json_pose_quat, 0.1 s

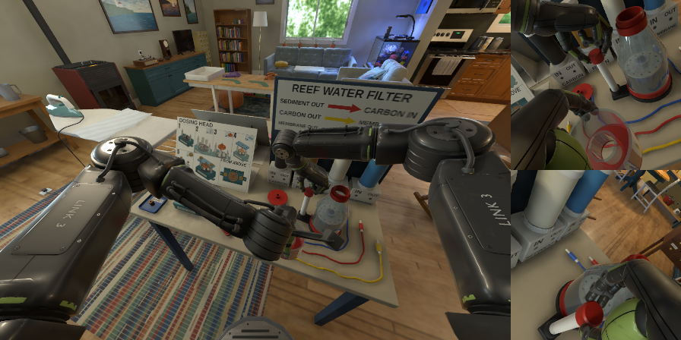R 500 -200 174, 1 0 -100, -8 -100 0, 26, tips 15 27 124, 25 67 126, 6 69 125, -10 43 56, -22 41 51. L 327 -101 179, -3 -16 -99, -97 24 -1, 84, tips 15 1 124, 24 -98 126, 6 -98 125, -10 -43 56, -22 -42 51. Base. Head 0 42. Camera 98 -12 627, 75 0 -67, 0 -100 -1
{"right": {"position": [0.500, -0.200, 0.174], "rotation": [0.000, 0.999, -0.040, 0.004], "gripper": 0.026, "thumb": [0.015, 0.027, 0.124], "index": [0.025, 0.067, 0.126], "middle": [0.006, 0.069, 0.125], "ring": [-0.010, 0.043, 0.056], "little": [-0.022, 0.041, 0.051]}, "left": {"position": [0.327, -0.101, 0.179], "rotation": [0.062, 0.613, -0.786, 0.055], "gripper": 0.084, "thumb": [0.015, 0.001, 0.124], "index": [0.024, -0.098, 0.126], "middle": [0.006, -0.098, 0.125], "ring": [-0.010, -0.043, 0.056], "little": [-0.022, -0.042, 0.051]}, "base": [0.000, 0.000, 0.000], "head": [-0.001, 0.732]}

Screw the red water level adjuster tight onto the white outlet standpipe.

{"right": {"position": [0.499, -0.200, 0.174], "rotation": [-0.001, 0.999, -0.036, 0.003], "gripper": 0.031, "thumb": [0.016, 0.024, 0.124], "index": [0.025, 0.071, 0.126], "middle": [0.006, 0.073, 0.125], "ring": [-0.010, 0.042, 0.056], "little": [-0.021, 0.041, 0.051]}, "left": {"gripper": 0.069, "thumb": [0.016, -0.014, 0.125], "index": [0.024, -0.090, 0.127], "middle": [0.006, -0.092, 0.125], "ring": [-0.010, -0.042, 0.057], "little": [-0.021, -0.042, 0.051]}}
